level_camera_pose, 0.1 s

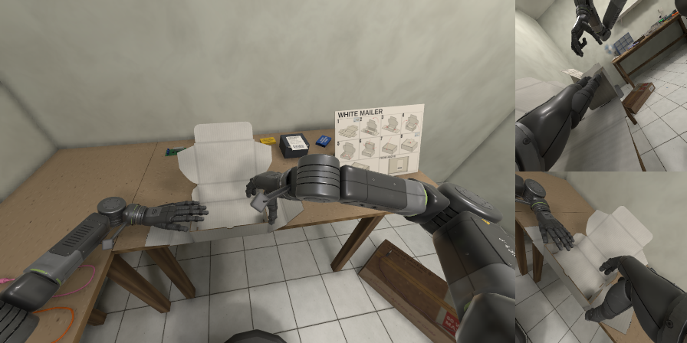R 14 400 307, -11 99 2, -52 -8 85, 85, tips 15 -3 124, 24 97 125, 6 97 126, -10 40 66, -22 39 60. L -234 571 333, 57 82 3, -82 57 -9, 29, tips 55 -104 74, 27 -143 97, 4 -153 102, -17 -145 98, -40 -123 85. Base. Head -10 38. Camera 1350, 1 67 74, 100 -1 0
R504600327489599502448492585085t500500500i500500500m500500500r500500500l500500500 L441643333557582503418557491029t500500500i500500500m500500500r500500500l500500500 B500500500 E500500

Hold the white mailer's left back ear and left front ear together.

R492605326501600491468509594085i500499500l501500500 L441643333556583503418556492028i500502503
